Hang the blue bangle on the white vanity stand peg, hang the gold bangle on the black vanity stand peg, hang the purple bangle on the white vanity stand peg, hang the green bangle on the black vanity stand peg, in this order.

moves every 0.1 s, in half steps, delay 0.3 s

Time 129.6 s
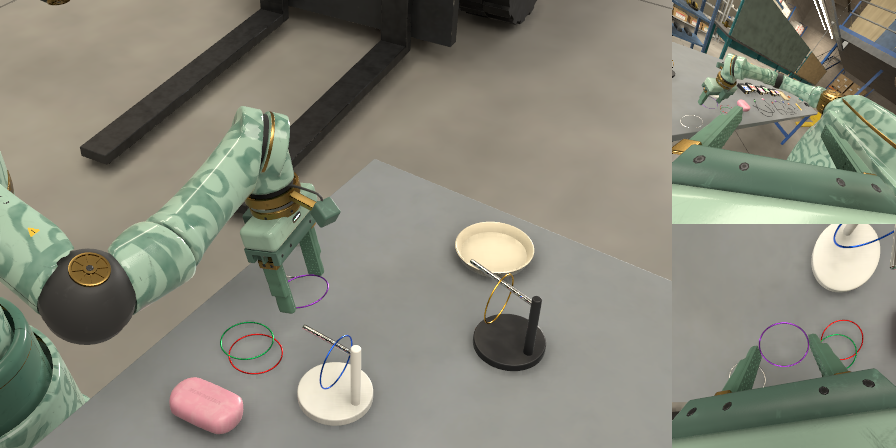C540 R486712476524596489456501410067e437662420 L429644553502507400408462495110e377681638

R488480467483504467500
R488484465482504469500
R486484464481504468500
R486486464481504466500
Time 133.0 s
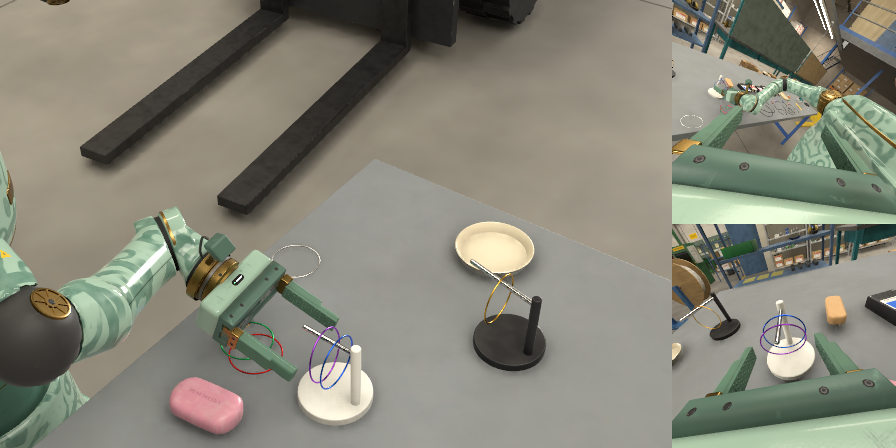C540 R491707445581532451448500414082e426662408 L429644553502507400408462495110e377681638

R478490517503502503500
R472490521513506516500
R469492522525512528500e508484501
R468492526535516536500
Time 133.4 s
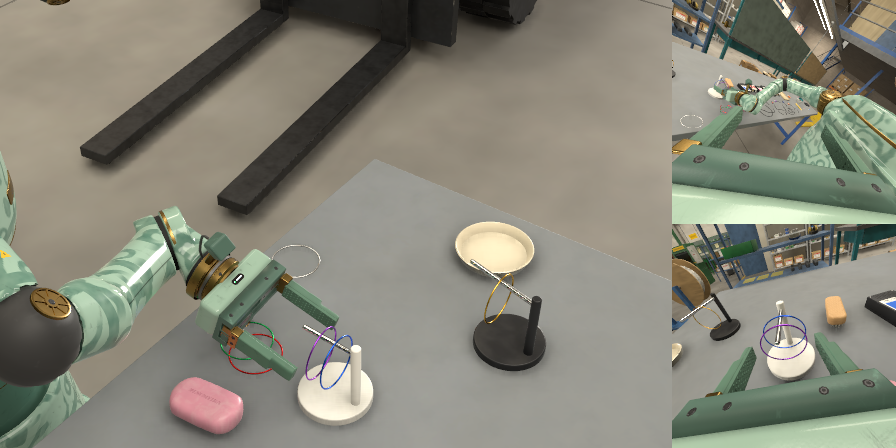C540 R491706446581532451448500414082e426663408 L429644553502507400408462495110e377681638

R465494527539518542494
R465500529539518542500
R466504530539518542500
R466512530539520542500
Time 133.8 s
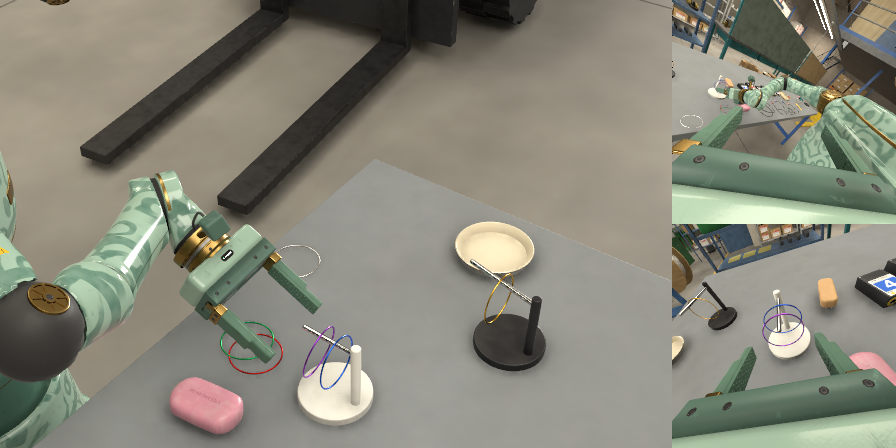C540 R483704452568557454441505420082e428659408 L429644553502507400408462495110e377681638

R469514528539520542500
R470520527539518542500
R472522525539516542500
R473526524538516539500
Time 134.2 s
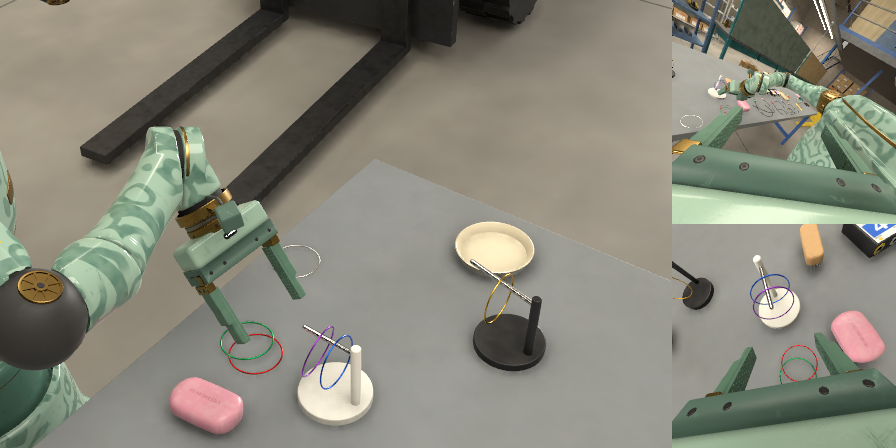C540 R476706458541585466429507430076e429656408 L429644553502507400408462495110e377681638

R478526521535516536500
R483528515527512528500
R487528510518508518500
R493522506
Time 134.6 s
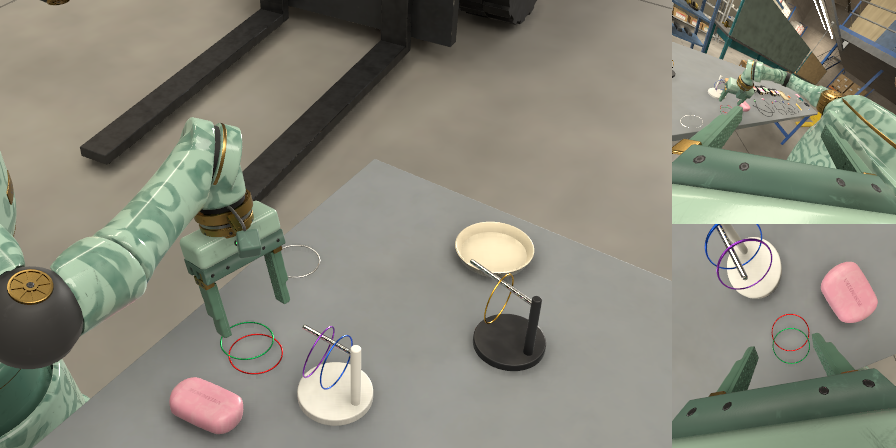C540 R471710463516598486421504439076e428656407 L429644553502507400408462495110e377681638

R497512501
R498504499500500500500
R498502499
hold
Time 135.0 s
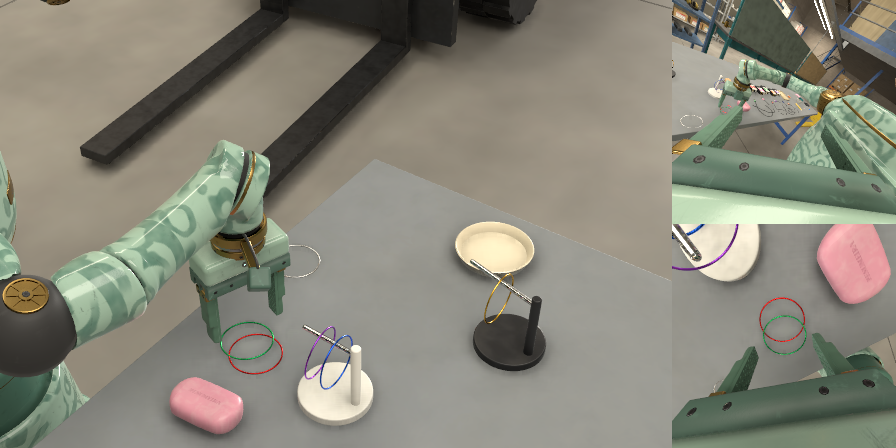C540 R469715465500600500417500444076e426657406 L429644553502507400408462495110e377681638

hold
hold
hold
hold
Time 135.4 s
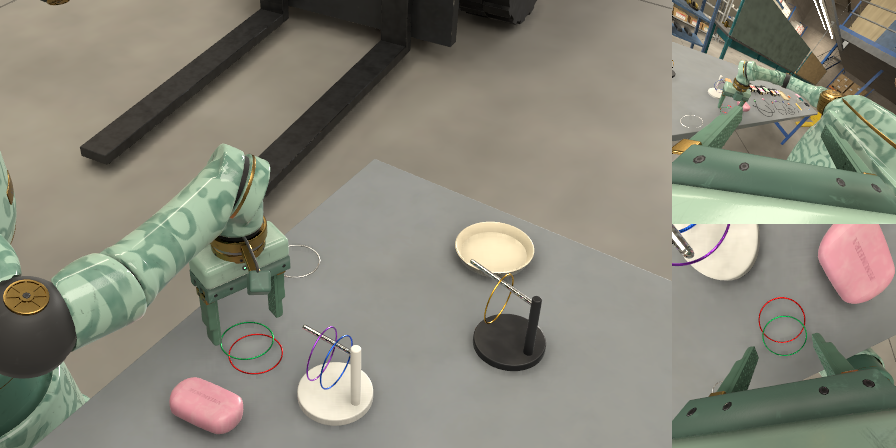C540 R469716465500600500417500444076e426658407 L429644553502507400408462495110e377681638

R498506499
R498512499
R496522500502500501500
R496526500
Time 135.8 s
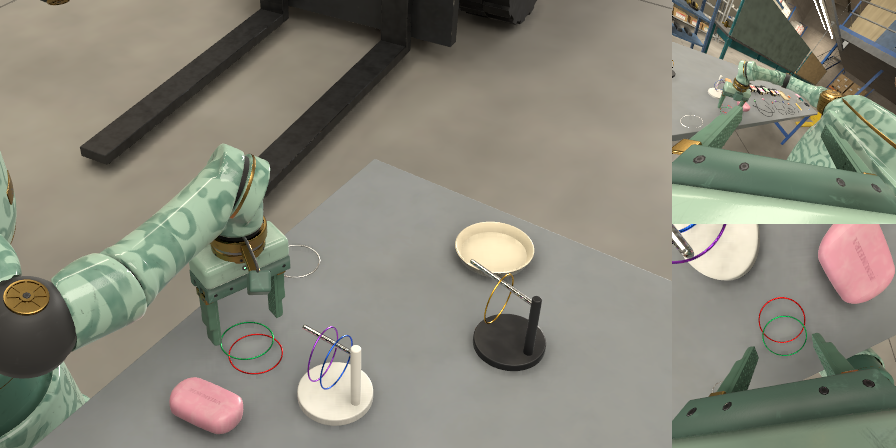C540 R469716465500600500417500444076e426658407 L429644553502507400408462495110e377681638

R498524499503500499500
R500516500
R498508499
hold
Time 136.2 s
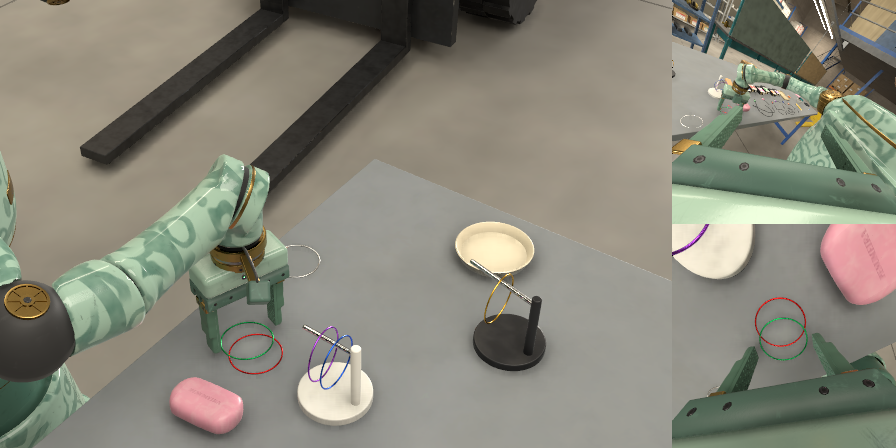C540 R468721465500600501417500444076e426660407 L429644553502507400408462495110e377681638

R497504501500500500487
hold
hold
R500504500
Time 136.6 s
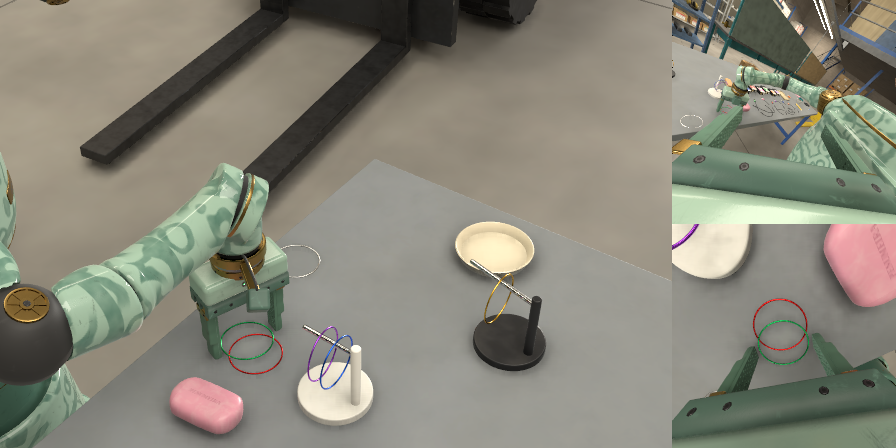C540 R469722465501600501417501444076e425660406 L429644553502507400408462495110e377681638

hold
hold
R500490500500500500507
R504476502497500497500
R516456504489498491500
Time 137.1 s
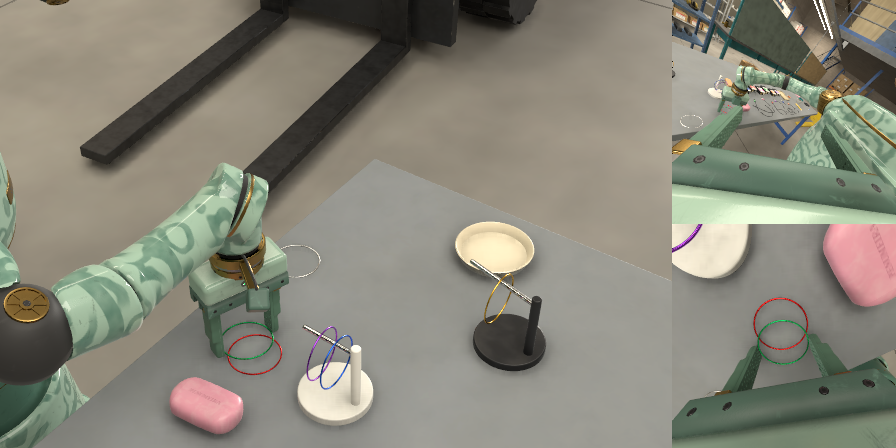C540 R468722465501600501417501444067e425660406 L429644553502507400408462495110e377681638

R529446509481494484500
R549448518474492479500
R563460521471492475500
R574470526471492475500
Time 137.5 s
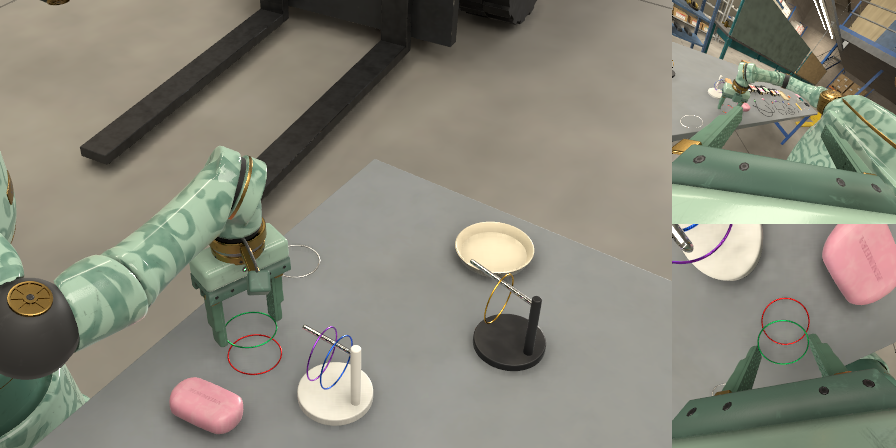C540 R471715466507600494418502443067e428658409 L429644553502507400408462495110e377681638

R576478526472492473500
R576484525472492473500
R576488525472492473500
R576490526472492473500
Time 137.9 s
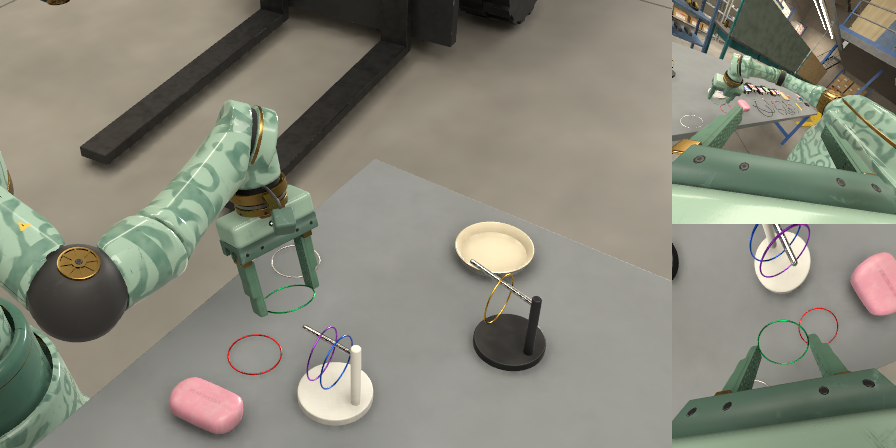C540 R484709470521595477421503438067e436657417 L429644553502507400408462495110e377681638

R577490527472492473500
R577490527472492473500
R576490526472492473500
R577490527470490473500
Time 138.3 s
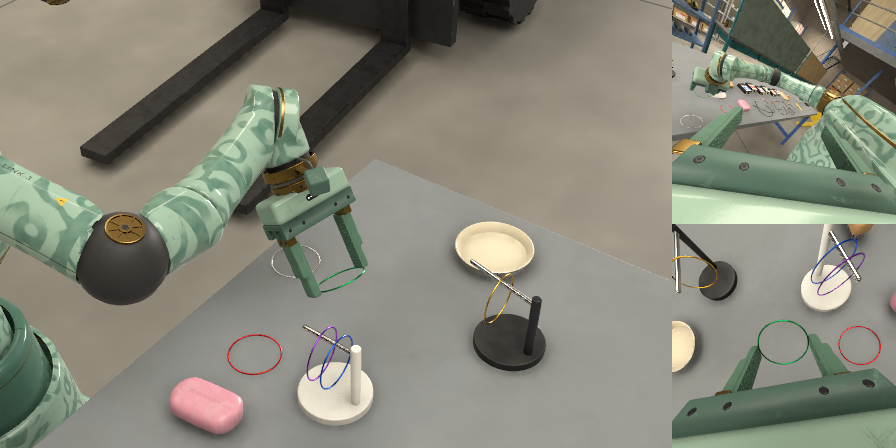C540 R500706475539583461425504434067e444659431 L429644553502507400408462495110e377681638

R576490526472490473500
R576490525472490473500
R573492523473492476500
R562494512478492480500
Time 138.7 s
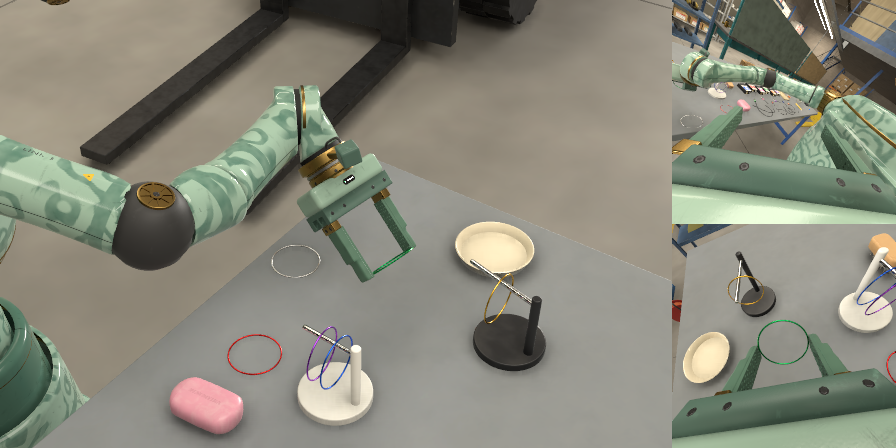C540 R516704481555565447429502429067e449661446 L429644553502507400408462495110e377681638

R548498500483492484500
R526500493491494490500
R510502496
R502502496
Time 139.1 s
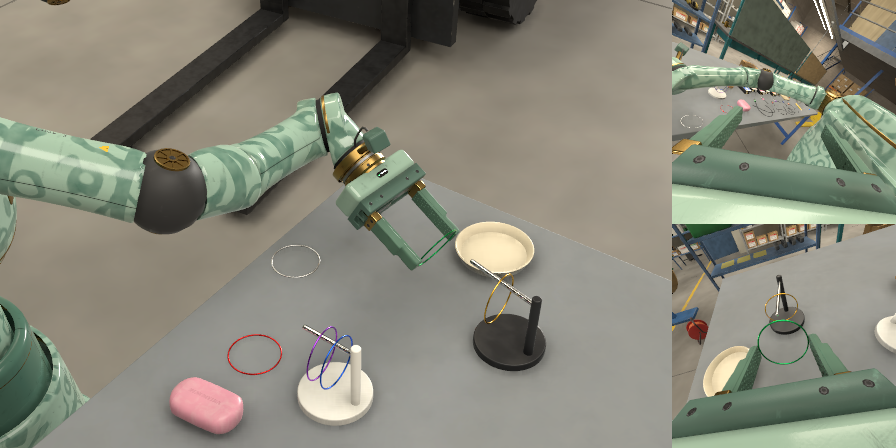C540 R531703484566546440433500426067e450661461 L429644553502507400408462495110e377681638

hold
hold
hold
R506500491498500499500
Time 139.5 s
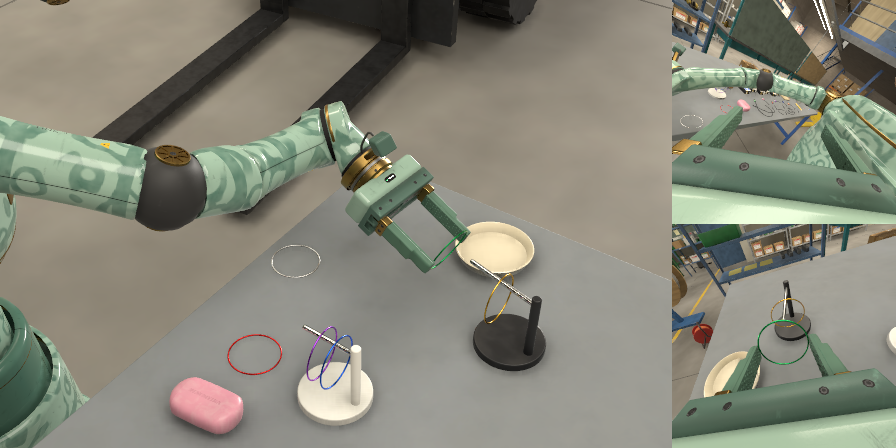C540 R533703483568543440434500425067e450661463 L429644553502507400408462495110e377681638

R513502484497500497500
R525504469494500493500
R532508459493500491500
R536510454491500490500
R534512460492500493500
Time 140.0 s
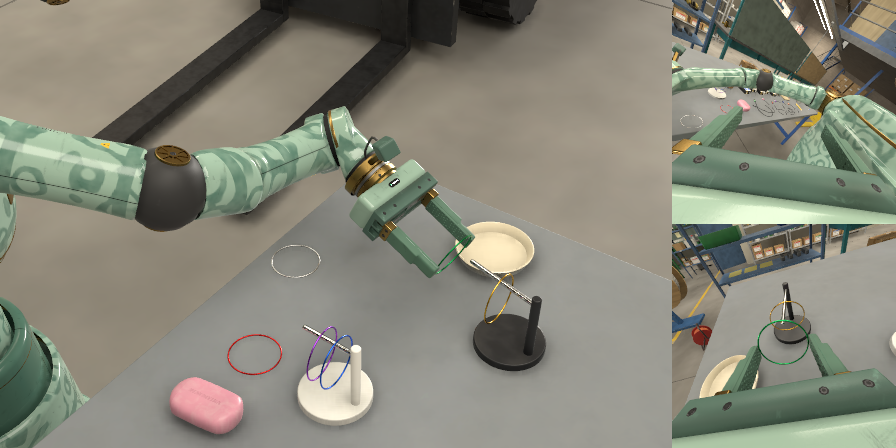C540 R536704480569540439434500425067e450662463 L429644553502507400408462495110e377681638

R523514475496500494500
R512514486
R502510494
hold
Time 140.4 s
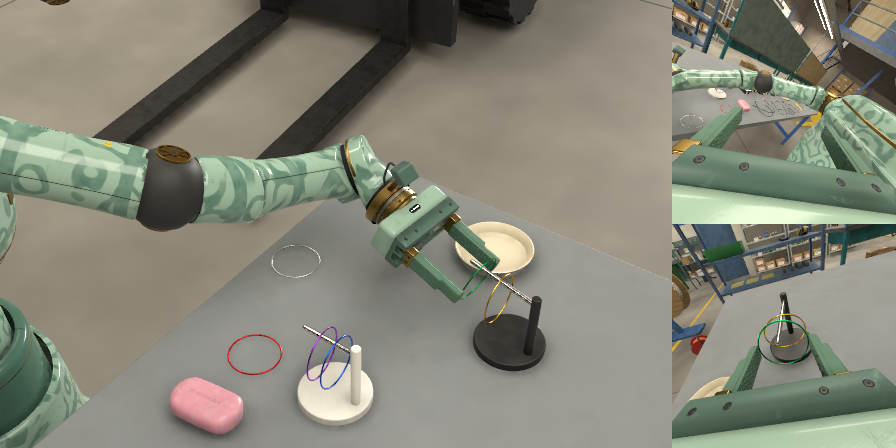C540 R542706472570533437433500426067e450663465 L429644553502507400408462495110e377681638

hold
hold
R500498500500500500515
hold
hold
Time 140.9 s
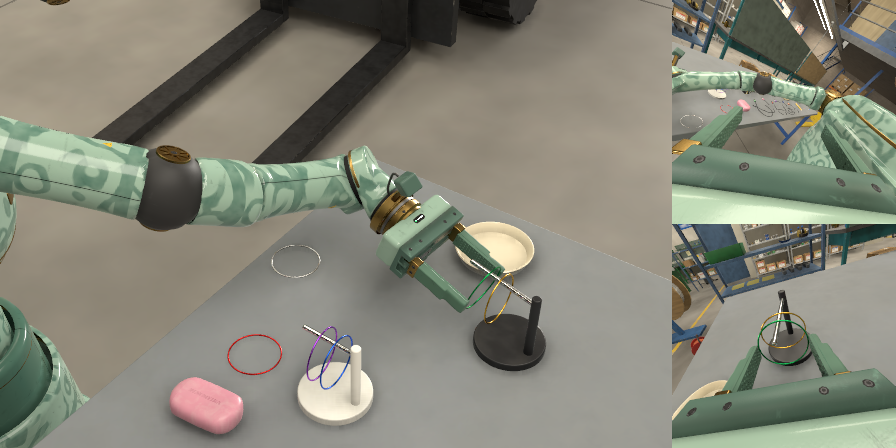C540 R543708471571532437433500425067e449664466 L429644553502507400408462495110e377681638

hold
R494498504
R488494514
R478488523503500503500
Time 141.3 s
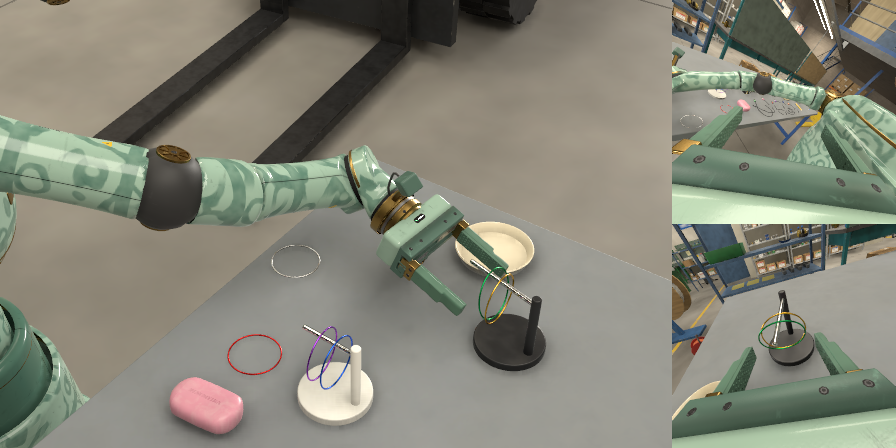C540 R543708471571532437433500425082e449664466 L429644553502507400408462495110e377681638

R469478535507500509500e508480481
R467470538513500516500
R467466538519500523500
R469462535524502527500
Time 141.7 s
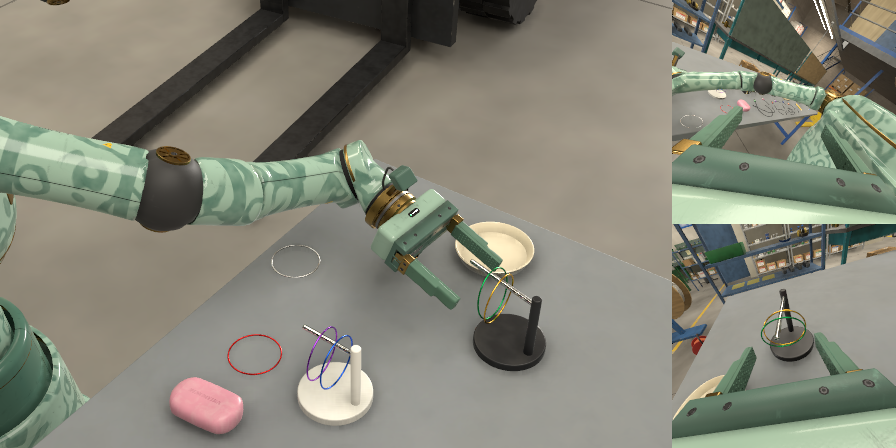C540 R540707475570535438434500425082e450663464 L429644553502507400408462495110e377682638

R472458532525502529500
R475454531525502529500
R476452527525502528500
R477452525524502527500
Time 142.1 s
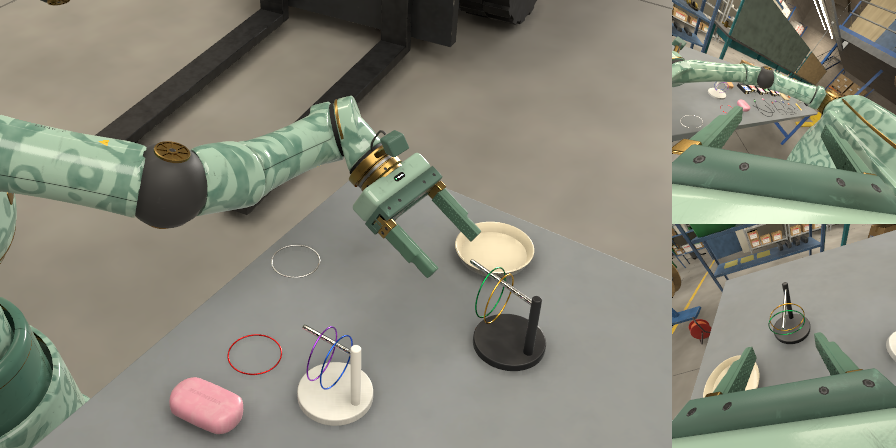C540 R533699483563554444434500425082e452657460 L429644553502507400408462495110e377682638

R480454522522500526500
R484462519519500523500
R488472513513500516500
R493484506507500509500
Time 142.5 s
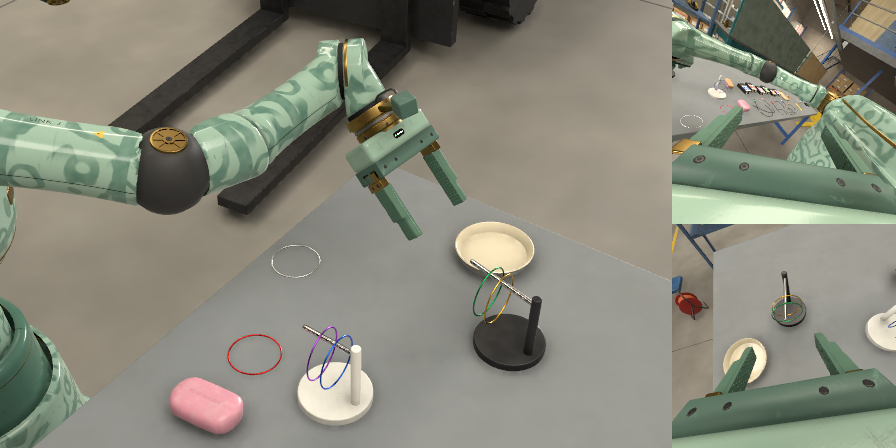C540 R528690489551574455434500425082e453651459 L429644553502507400408462495110e377682638

hold
hold
hold
hold
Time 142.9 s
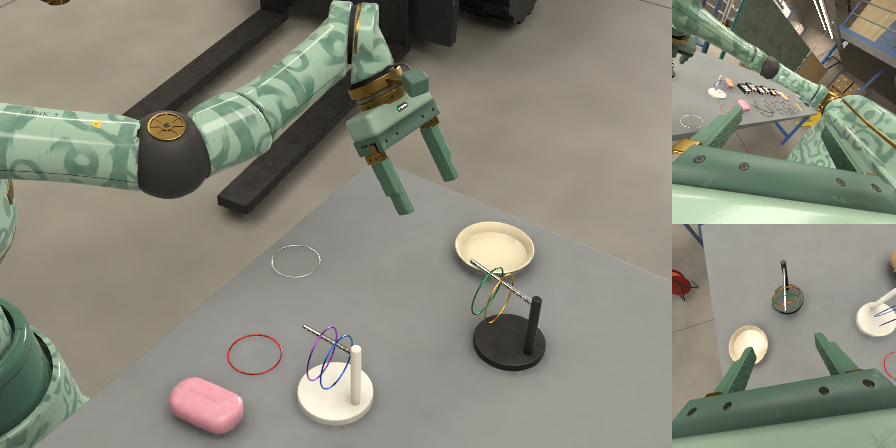C540 R527685491543582462434499425082e453648460 L429644553502507400408462495110e377682638

hold
hold
hold
hold
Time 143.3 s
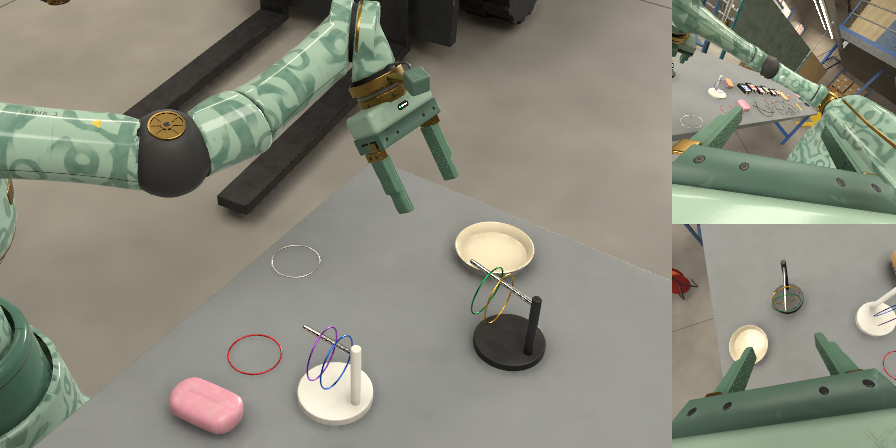C540 R527685491543582462434499425082e453648460 L429644553502507400408462495110e377682638

hold
hold
hold
hold
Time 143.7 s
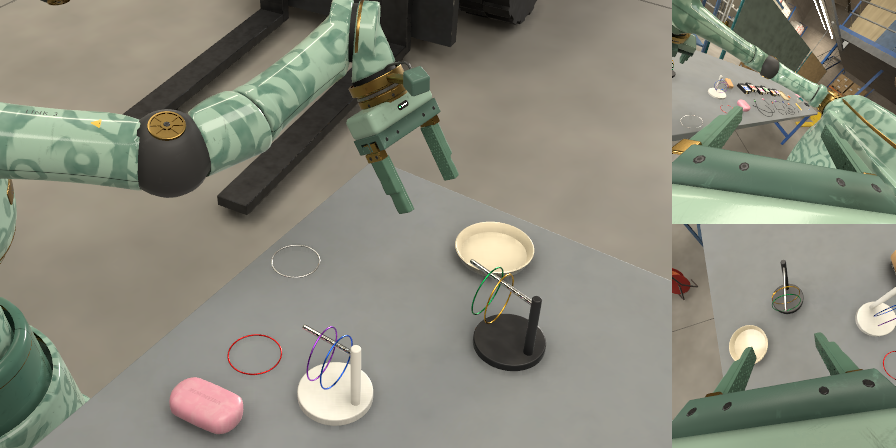C540 R527685491543582462434499425082e453648460 L429644553502507400408462495110e377681638

hold
hold
hold
hold
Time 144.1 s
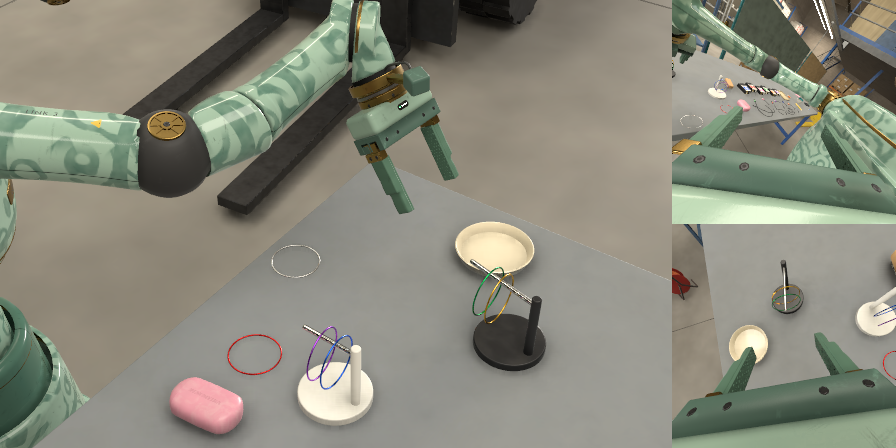C540 R527685491543582462434499425082e453648460 L429644553502507400408462495110e377681638

hold
hold
hold
hold
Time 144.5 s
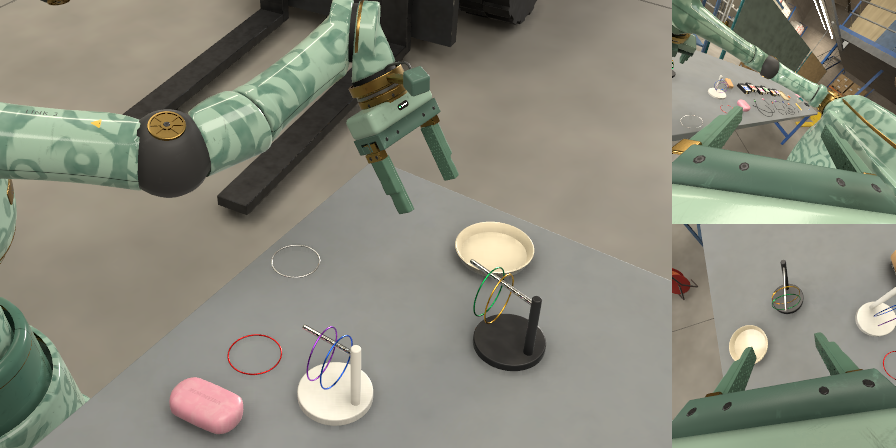C540 R527685491543582462434499425082e453648460 L429644553502507400408462495110e377682638

hold
hold
hold
hold
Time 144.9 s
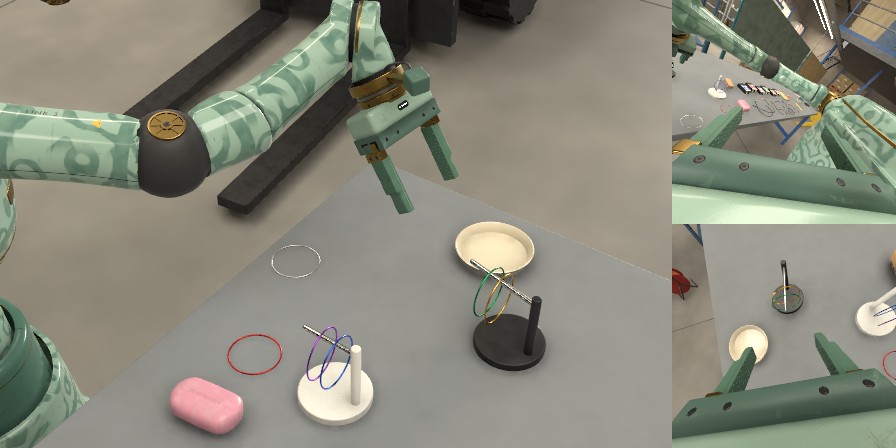C540 R527685491543582462434499425082e453648460 L429644553502507400408462495110e377682638

hold
hold
hold
hold
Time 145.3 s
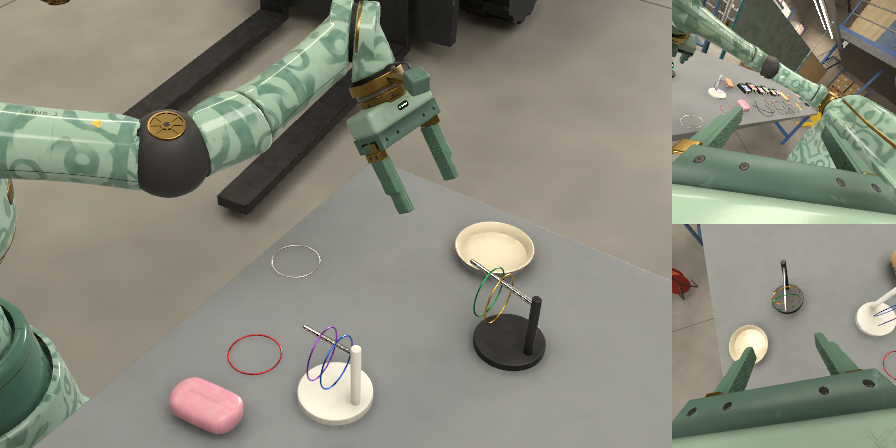C540 R527685491543582462434499425082e453648460 L429644553502507400408462495110e377682638

done
